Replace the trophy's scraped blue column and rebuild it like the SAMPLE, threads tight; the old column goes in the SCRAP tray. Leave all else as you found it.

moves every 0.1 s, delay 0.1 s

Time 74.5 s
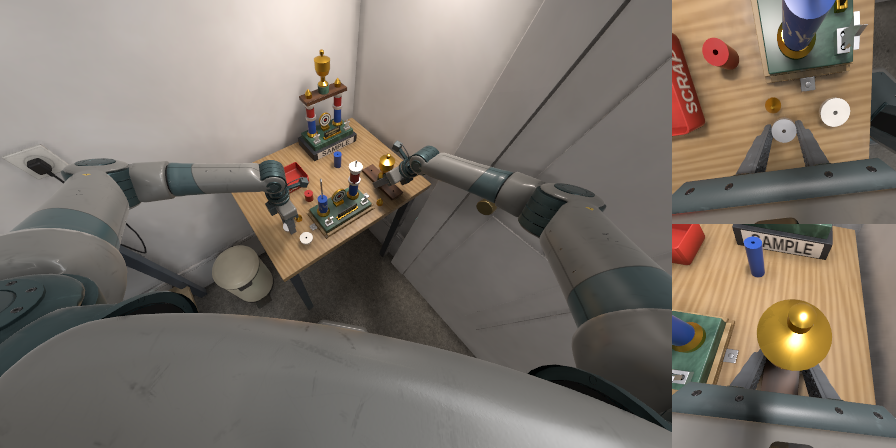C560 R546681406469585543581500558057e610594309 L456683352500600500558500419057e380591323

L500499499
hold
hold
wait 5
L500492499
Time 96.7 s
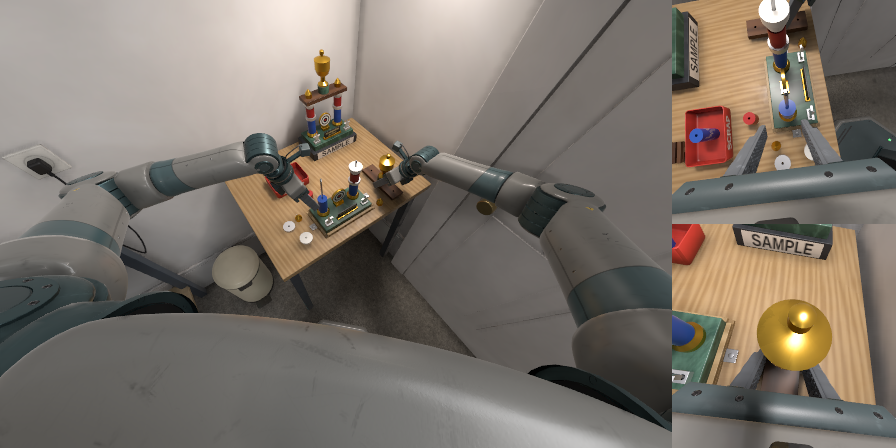C560 R546681406469585543581500558057e610594309 L476654360527594519558500418063e378595318

L454546480487500519500
L462543483489500516500
L471538486492500512500
L483527491495500508500
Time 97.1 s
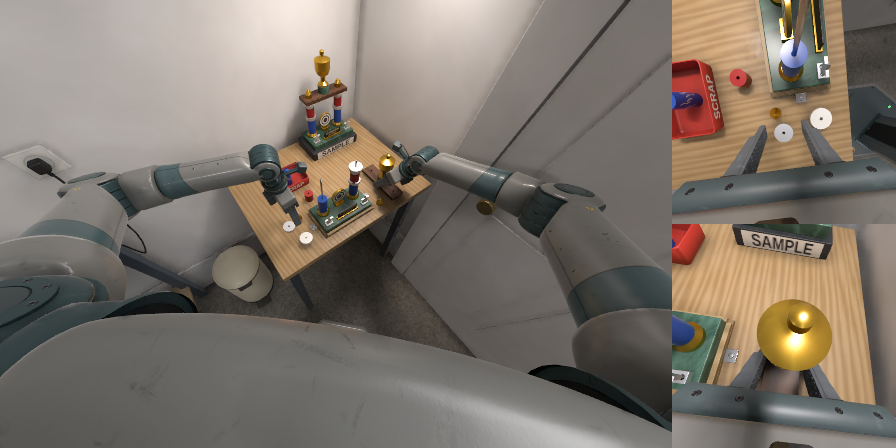C560 R546681406469585543581500558057e610594309 L460670354506600504558500418063e378596318

L492516496
hold
hold
hold
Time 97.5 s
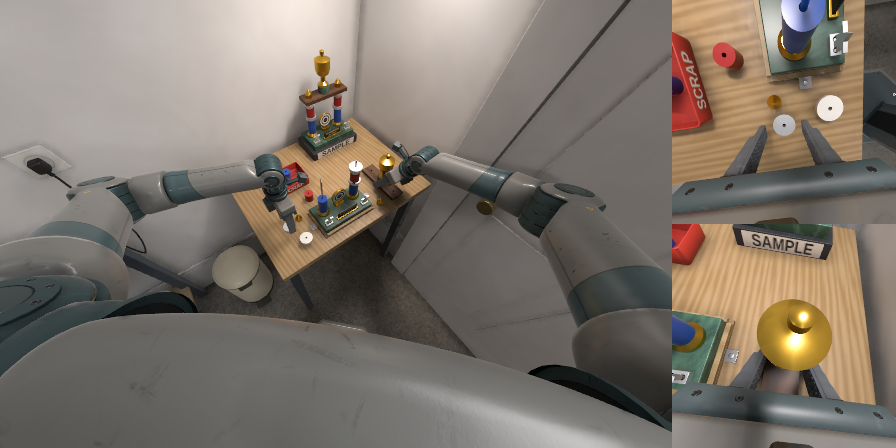C560 R546681406469585543581500558057e610594309 L456677352500600500558500418063e379598318

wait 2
L501509499
L501518499
L501518498
hold
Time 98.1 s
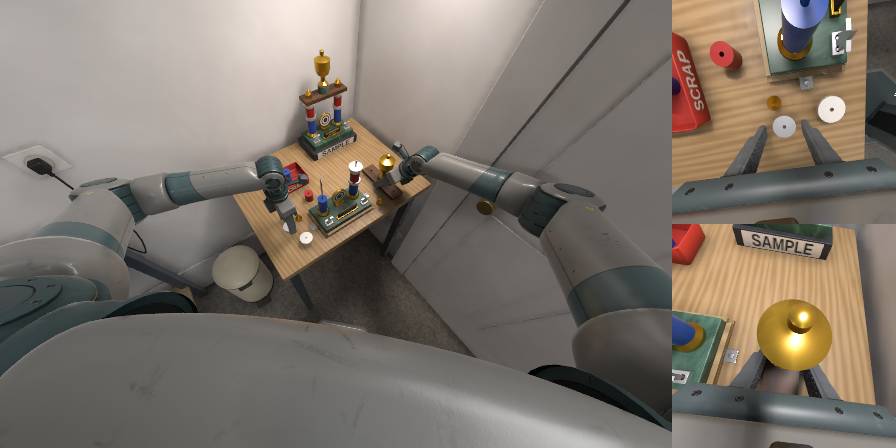C560 R546681406469585543581500558057e610594309 L456680352499600500558500418063e380600318

L501502499
hold
L500499499500500500460
L500499499500500500460
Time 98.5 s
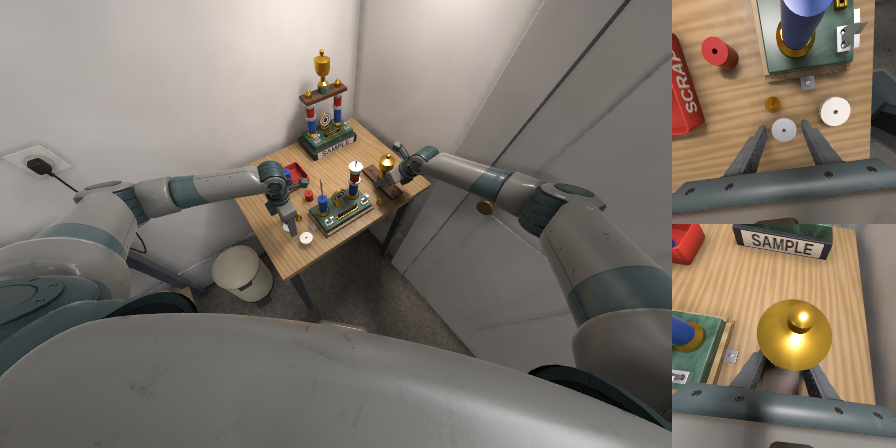C560 R546681406469585543581500558057e610594309 L456683352500600500558500418063e380601317

L500499499500500500460
L500499499501500500490
L500499499501500500490
L500499499500500500490
